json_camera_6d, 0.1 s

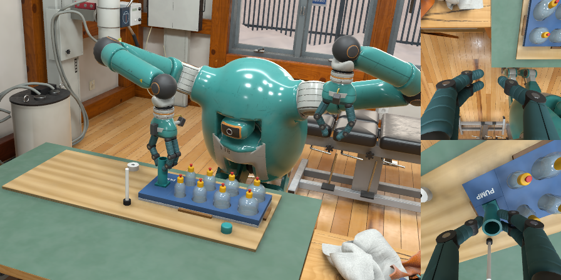R -141 69 1419, -6 93 36, 77 27 -58, 21, tips 0 -20 145, 12 18 146, -12 19 146. L 344 -21 1345, -6 93 36, -92 -19 34, 24, tips 0 21 145, 12 -20 146, -12 -20 146. Base. Camera 690, 6 -93 -36
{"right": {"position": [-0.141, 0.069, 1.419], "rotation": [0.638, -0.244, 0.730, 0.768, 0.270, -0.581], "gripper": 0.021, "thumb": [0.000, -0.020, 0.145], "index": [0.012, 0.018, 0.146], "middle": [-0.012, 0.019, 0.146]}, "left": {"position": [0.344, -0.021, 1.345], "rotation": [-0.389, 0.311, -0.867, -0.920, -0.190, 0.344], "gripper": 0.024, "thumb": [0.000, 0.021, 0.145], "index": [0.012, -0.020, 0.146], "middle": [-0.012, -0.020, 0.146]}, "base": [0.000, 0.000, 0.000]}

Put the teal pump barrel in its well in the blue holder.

{"right": {"position": [-0.142, 0.075, 1.421], "rotation": [0.639, -0.243, 0.730, 0.768, 0.269, -0.582], "gripper": 0.007, "thumb": [0.000, -0.009, 0.142], "index": [0.012, 0.010, 0.144], "middle": [-0.012, 0.010, 0.144]}, "left": {"position": [0.344, -0.021, 1.345], "rotation": [-0.389, 0.311, -0.867, -0.920, -0.190, 0.344], "gripper": 0.024, "thumb": [0.000, 0.021, 0.146], "index": [0.012, -0.020, 0.146], "middle": [-0.012, -0.021, 0.146]}, "base": [0.000, 0.000, 0.000]}
